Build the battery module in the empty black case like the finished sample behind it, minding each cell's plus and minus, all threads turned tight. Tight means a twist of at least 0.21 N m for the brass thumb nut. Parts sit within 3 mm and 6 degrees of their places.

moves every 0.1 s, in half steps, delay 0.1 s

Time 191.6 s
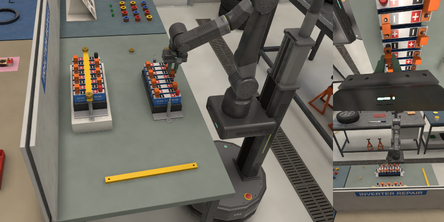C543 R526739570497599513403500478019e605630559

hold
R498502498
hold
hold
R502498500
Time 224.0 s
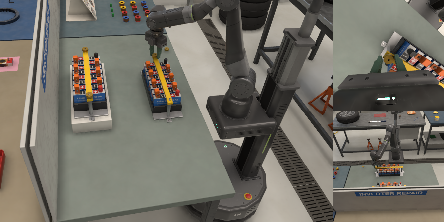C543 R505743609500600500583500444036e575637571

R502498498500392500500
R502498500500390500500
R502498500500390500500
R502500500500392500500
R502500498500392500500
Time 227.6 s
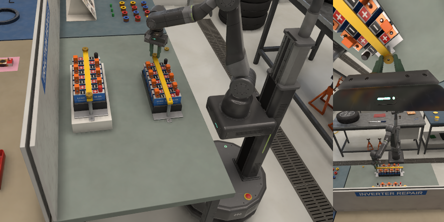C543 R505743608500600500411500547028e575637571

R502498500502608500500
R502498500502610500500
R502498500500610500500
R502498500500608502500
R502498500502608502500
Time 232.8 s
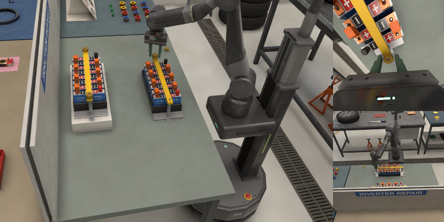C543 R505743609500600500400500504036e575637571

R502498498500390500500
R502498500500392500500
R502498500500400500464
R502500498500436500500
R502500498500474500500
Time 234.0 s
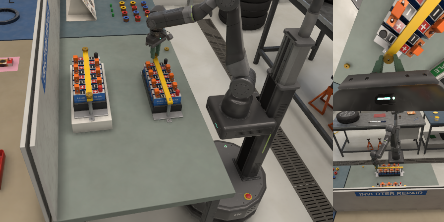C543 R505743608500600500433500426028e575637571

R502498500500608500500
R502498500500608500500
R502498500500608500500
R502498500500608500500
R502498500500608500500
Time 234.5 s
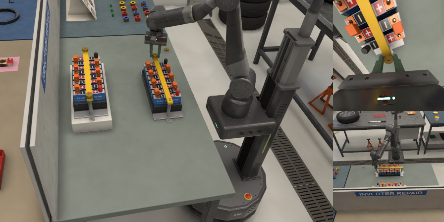C543 R505743608500600500402500517028e575637571

R502498500500610500500
R502498500502610500500
R502498500502608500500
R502498500502608502500
R502498500502608502500
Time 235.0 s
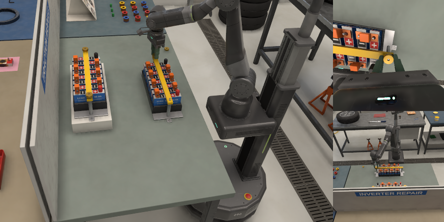C543 R505743608501600500464500593028e575638571

R502498500500608500500
R502498500500608500500
R502498500500608500500
R502496500502610500500
R502496500502610500500
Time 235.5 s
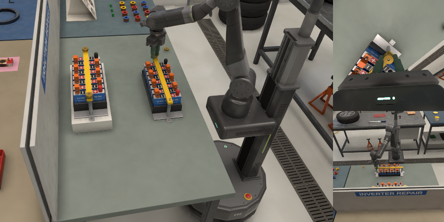C543 R505743608500600500561500579028e575638571

R502496500500608500500
R502496500500608500500
R502496500502608500500
R502496500502608500500
R502496498500608500500
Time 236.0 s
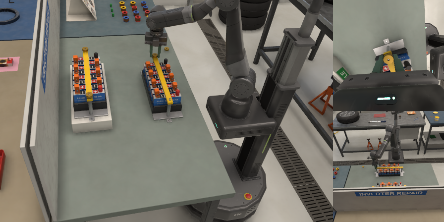C543 R505743608500600500599500489028e575638571

R502496498500608500500
R502496500500608500500
R502496500500610500500
R502496500502610500500
R502496500502602500510
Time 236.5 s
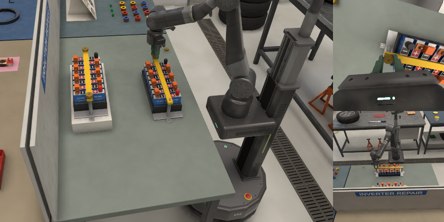C543 R505743608500600500542500409028e575637571

R502496500500564500508
R502496500500524500500
R502496500502506500500
hold
hold
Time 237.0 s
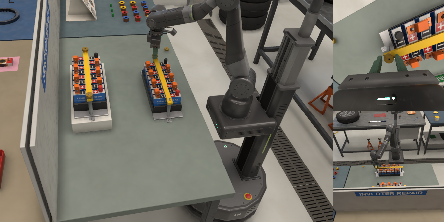C543 R505743609500600500493500400036e575637571

hold
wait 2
R502500498500456500500
R502500498500412500500
R502498498500398500500
R502498500500398500500
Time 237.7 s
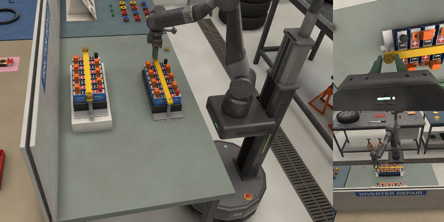C543 R505743608500600500525500403036e575637571

R502498500500396500500
R502498500498396500500
R500498498498398500500
R500500498500398500500
R502500498500396500500
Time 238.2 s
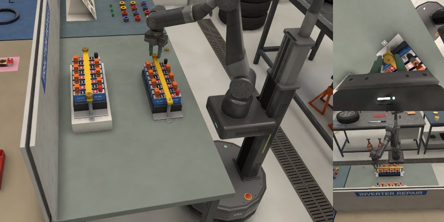C543 R505743609500600500594500466036e575637571

R502498498500396500500
R502498500500396500500
R502498500500396500500
R502498500500398500500
R502498498500398500500
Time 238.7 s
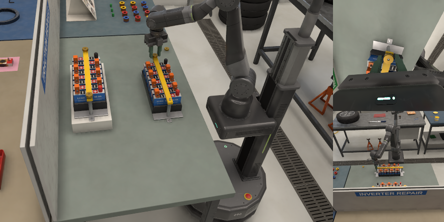C543 R505743609500600500580500559036e575637571

R502500498500396500500
R502500498500396500500
R502498500500396500500
R502498500502396500500
R502498498502398500500
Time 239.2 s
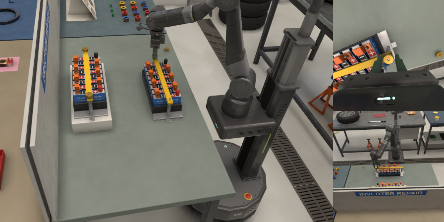C543 R505743608500600500496500600036e575637571

R502498498500398500500
R502498500500396500500
R502500500500396500500
R502500498500396500500
R502498498500404500464
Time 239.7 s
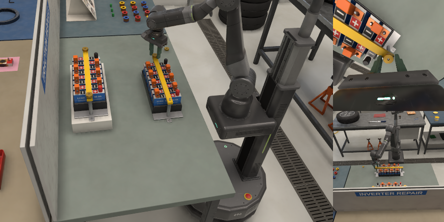C543 R505743609500600501415500552036e575637571

R502498500500438500500
R502498500500476500500
hold
hold
hold
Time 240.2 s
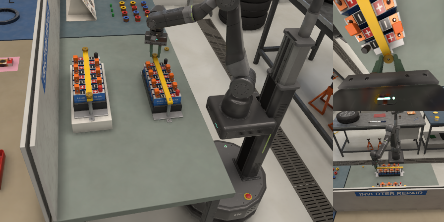C543 R505743609500600500400500507028e575637571

hold
R502498498500540500500
R502498498500582500500
R502498498500598500500
R502498498500598500500
R500498498500598500500
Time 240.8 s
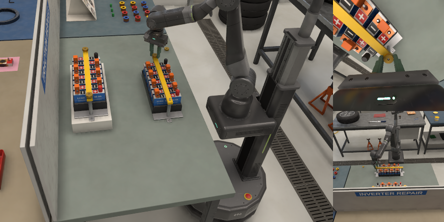C543 R505743609500600500415500553028e575637571

R500498498500598500500
R500498498500598500500
R500498498500598500500
R500498500502598500500
R500498500502596500500
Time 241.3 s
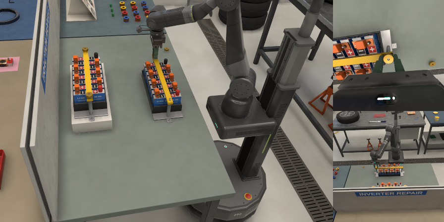C543 R505743608500600500492500600028e575637571

R500498500502596500500
R500498500502598502500
R500498500502598502500
R500498500500598500500
R500498500500598500500
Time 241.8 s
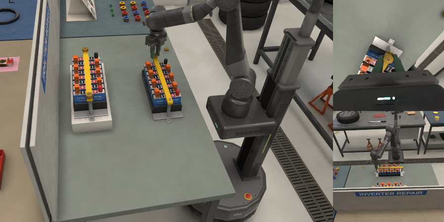C543 R505743608500600500574500567028e575637571

R500498500502598500500
R502498500502598500500
R502498500502596500500
R502498500500584500500
R502498500500570500500
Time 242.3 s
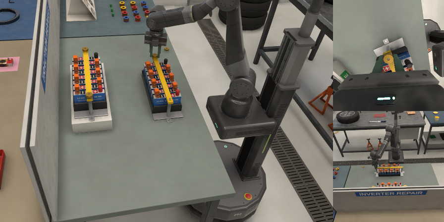C543 R505743608500600500598500482028e575637571

R502498500500556500500
R502498500502546500500
R502498500502536500500
R502498500500528500500
R502498500500518502500
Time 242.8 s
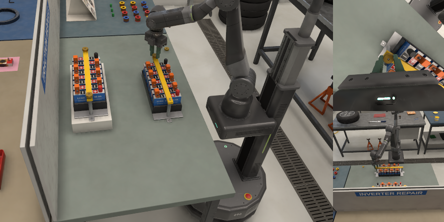C543 R505743608501600500577500436028e575638571

hold
hold
R502498500502544500500
R502498500502578500500
R502498500500558500500
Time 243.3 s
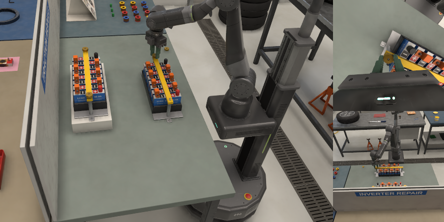C543 R505743608500600500563500422028e575638571

hold
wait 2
R502498500500504500510
R502498500500504500508
hold
hold
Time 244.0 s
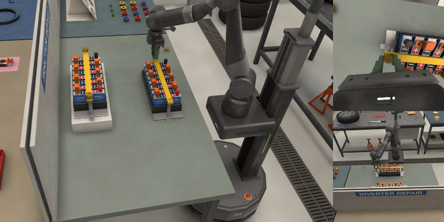C543 R505743608500600500541500409028e575638571

hold
hold
R502486500
R504464502500498500500
R511464526500490502507
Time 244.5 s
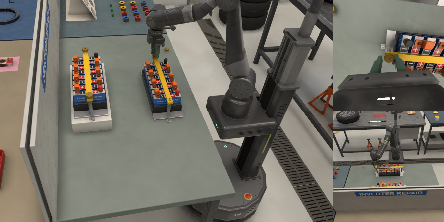C543 R505741609501600500541500409036e575637571

R521488565500480502500
R530516593500472500500
R532532601502470500500
R532538599502470500500
R532538599500470500500
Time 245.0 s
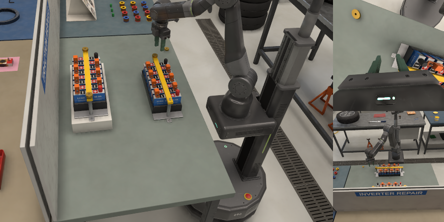C543 R511742629500600500560500420043e575638578

R532540599500470500500
R532540599502468500500
R532540597502468500500
R530540595502470500500
R528542581502476500500
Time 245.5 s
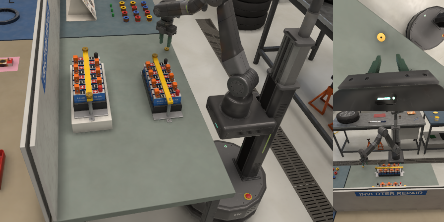C543 R519754657500600499580500440043e569645594

R518542555502484500500
R511532528500490500500
R504514508
hold
R500496498502500500500
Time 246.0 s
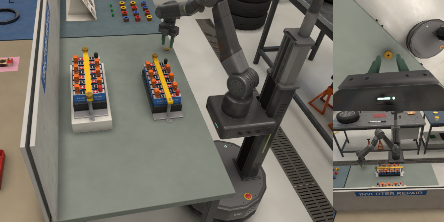C543 R523762668500600499587500450043e566651604

hold
hold
R502514498
R500528498
R500532498
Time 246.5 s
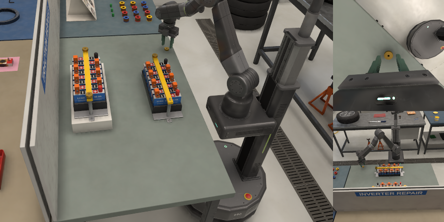C543 R522764668500600500587500450043e566652604

R502528498
R502516498
R502504498
hold
R502498498500500500460
R500498500500500500460
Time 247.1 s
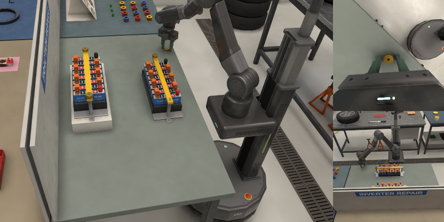C543 R522769667500600500587500450043e563654606

R500500500500500500460
R502500498500500500469
R502500498
hold
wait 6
R502476498
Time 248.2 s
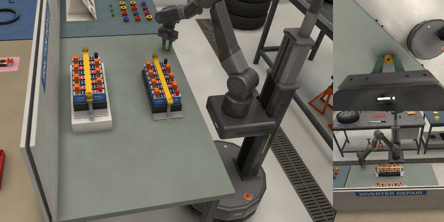C543 R522769668500600500587500450028e563654606

R502448496500498500500
R501416484500490500500
R500402466500478500500
R501402442500460500500
R502414420500442500500
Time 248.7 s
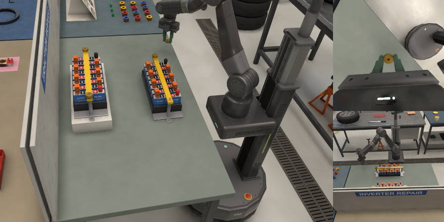C543 R522751663500600500592500461028e569647599

R502434402500430500500
R501452392500422500500
R501466388498418500500
R503478386498418498500
R503488384500416498500
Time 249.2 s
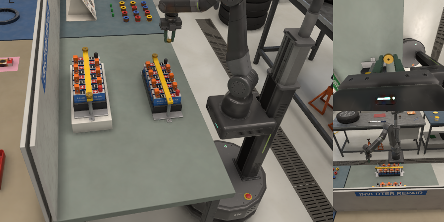C543 R523736635500600500595500530028e582637580

R501492382500416500500
R501494384498416500500
R501496384498416500500
R501498384498416500500
R501498384500416500500
